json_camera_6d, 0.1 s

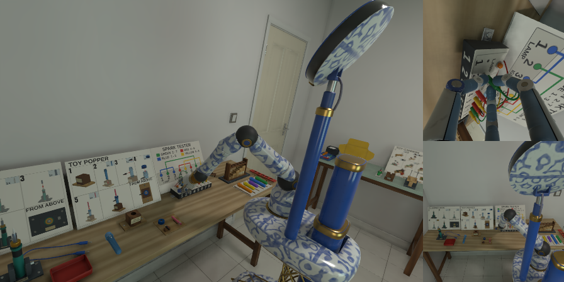R -165 263 1302, -45 37 81, -22 -93 30, 11, tips 0 -19 146, 10 1 143, -11 1 143. Base. Camera 711, 13 -95 -29
{"arm": {"position": [-0.165, 0.263, 1.302], "rotation": [-0.867, 0.044, -0.496, -0.219, -0.928, 0.302], "gripper": 0.011, "thumb": [0.000, -0.019, 0.146], "index": [0.010, 0.001, 0.143], "middle": [-0.011, 0.001, 0.143]}, "base": [0.000, 0.000, 0.000]}

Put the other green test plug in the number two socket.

{"arm": {"position": [-0.165, 0.266, 1.304], "rotation": [-0.868, 0.043, -0.495, -0.220, -0.927, 0.304], "gripper": 0.000, "thumb": [0.000, -0.019, 0.146], "index": [-0.004, 0.000, 0.135], "middle": [0.004, 0.000, 0.135]}, "base": [0.000, 0.000, 0.000]}
